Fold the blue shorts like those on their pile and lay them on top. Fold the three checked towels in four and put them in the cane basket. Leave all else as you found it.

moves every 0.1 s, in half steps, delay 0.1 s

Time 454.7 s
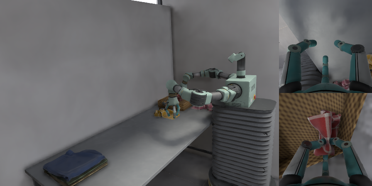C514 R608657826469592524469466589033t500496644i509512646m453527647e691594784 L557644627500600500411500545055t500535647i531482646m469482646e590595566

R525522483491500487500
R523522482491500487500
R523522482490500489500
R522522483490500489500
R524522484490500489500
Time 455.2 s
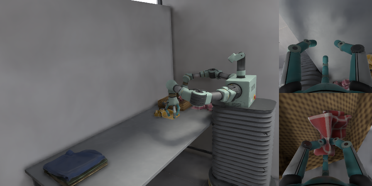C514 R612662823477595519466474591033t500496644i509512646m453527647e691595784 L557644627500600500411500545055t500535647i531482646m469482646e590595566

R524522484491500487500
R522522483491500487500
R520522484491500487500
R518520486492500490500
R517518487492500490500
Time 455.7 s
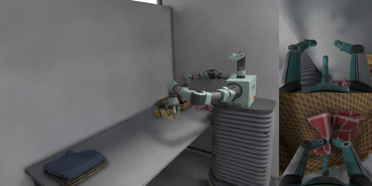C514 R616667820485598513465483592033t500496644i509512646m453527647e689597783 L557644627500600500411500545055t500535647i531482646m469482646e590595566

R516514489493500493500
R515512491494500494500
R511508493496500495500
R510506495
hold
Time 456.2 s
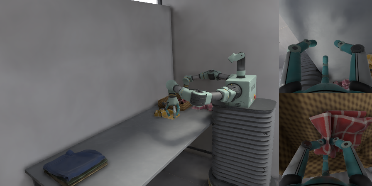C514 R619670818489599509464488592033t500496644i509511646m453527647e688598783 L557644627500600500411500545055t500535647i531482646m469482646e590595566

hold
hold
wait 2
R504502498499500494500
R503506495499502487500
R502512489500502481500
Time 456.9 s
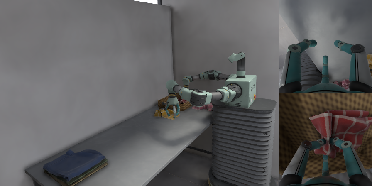C514 R619671818492599508464489593033t500496644i509511646m453527647e687598782 L557644627500600500411500545055t500535647i531482646m469482646e590595566

R500514488499502478500
R500514488499500478500
R502512489500500481500
hold
R504504493500500493500
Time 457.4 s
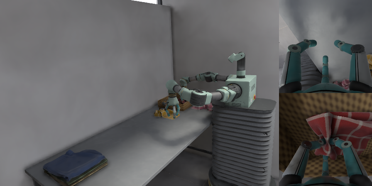C514 R619673816505600508463494593033t500496644i509511646m453527647e676602776 L557644627500600500411500545055t500535647i531482646m469482646e590595566

hold
hold
hold
R506500499
hold
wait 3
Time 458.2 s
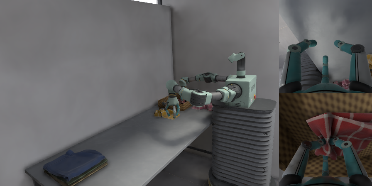C514 R619673816507599508463495593033t500495644i509511646m453527647e675602775 L557644627500600500411500545055t500535647i531482646m469482646e590595566

hold
hold
R506498499
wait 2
Rt500477502i520504500m521488500
R507500497t500463501i531509499m514492500
R508498495t500453499i535513498m508495499
R509498494t500479500i516508500
R509496494t500498501i502503501m499501500
R509500494t500511501i487495500m511494498
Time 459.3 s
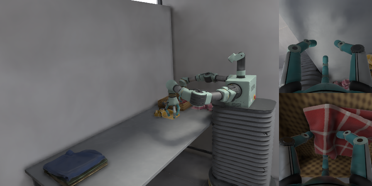C514 R619674815507599508463495593072t500453645i540521645m466520646e676601776 L557644627500600500411500545055t500535647i531482646m469482646e590595566

R510500495t500522496i471485492m527484490
R510502495t500502501i499500501m498501501
R510500495
R509500494m484509504
R509500494
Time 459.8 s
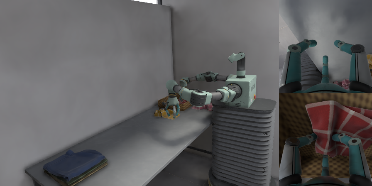C514 R621674814507599508463495593057t500462647i531518646m470518647e678601777 L557644627500600500411500545055t500535647i531482646m469482646e590595566

R508502495t500499500
R509502496
R509502496
R510502495
R510502495
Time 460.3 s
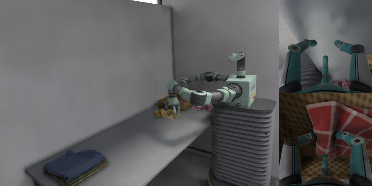C514 R622675814507599508463495593064t500460647i535520647m465520646e680600778 L557644627500600500411500545055t500535647i531482646m469482646e590595566

R510500495
R509500494i500499499
R509500494
R509500494
R510500495
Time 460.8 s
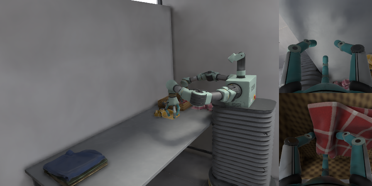C514 R623675813506599508463495593064t500460647i535521646m465520646e682599779 L557644627500600500411500545055t500535647i531482646m469482646e590595566

Ri500498500
R509500496
R508500495i500498501
R508500495
R508500495
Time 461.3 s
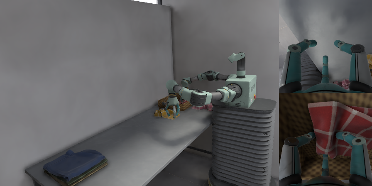C514 R623675812506599508463495593065t500460647i535520646m465520646e683599780 L557644627500600500411500545055t500535647i531482646m469482646e590595566

hold
Ri499498500
hold
hold
Rm481511500
Rm479512500
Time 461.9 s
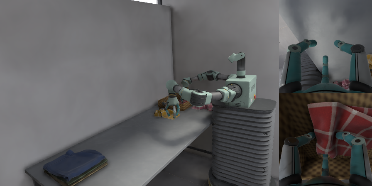C514 R624675812506599508463495593065t500460647i535520647m465520647e684598781 L557644627500600500411500545055t500535647i531482646m469482646e590595566

Rm482511500
Rm490506499
hold
hold
hold
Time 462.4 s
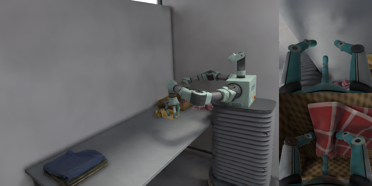C514 R624675812506599508463495593082t500460647i535520647m442533646e684598781 L557644627500600500411500545055t500535647i531482646m469482646e590595566

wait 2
R504496500
R504494500
R504490500
R503486499500502500500
R503482499499502502500
R503478499
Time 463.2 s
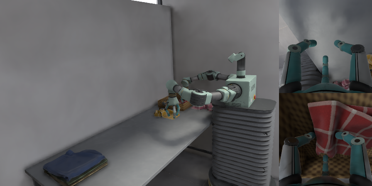C514 R624674812507599508464495593081t500460647i534519647m442533646e684598781 L557644627500600500411500545055t500535647i531482646m469482646e590595566

R503476499
hold
hold
hold
R503494499
R503492499
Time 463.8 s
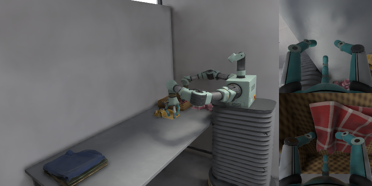C514 R624671812506600507464495593081t500460647i534519647m442533646e684596781 L557644627500600500411500545055t500535647i531482646m469482646e590595566

R503488499499502502500
R503486499
R503482499499504502500
R501480498
R501476498499504502500
